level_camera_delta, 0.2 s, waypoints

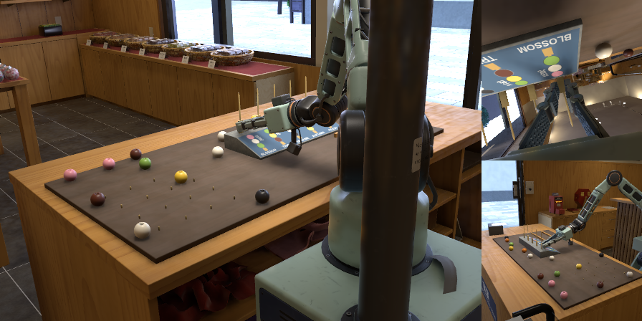R -4 391 1302, -66 32 68, -72 0 -70, 14. Base. Camera 468, -2 35 94, 100 5 0

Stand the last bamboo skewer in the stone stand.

R501500501500495500495 B500500500
